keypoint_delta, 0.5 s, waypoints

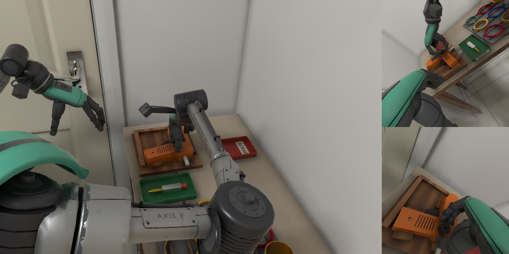R -19 601 757, 0 100 -2, -16 2 99, 28, tips 16 25 124, 24 68 125, 6 69 125, -10 42 56, -22 41 51. L -277 530 718, 0 100 0, -97 0 -25, 96, tips 15 12 123, 21 -106 124, 4 -106 125, -13 -107 122, -28 -104 102. Base. Camera 659, 2 58 81, 100 -3 0

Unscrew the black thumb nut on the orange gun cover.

R500500501458501521541501480t499503500i500498500m500497500r500498510l502498508 L500500500 B500500500
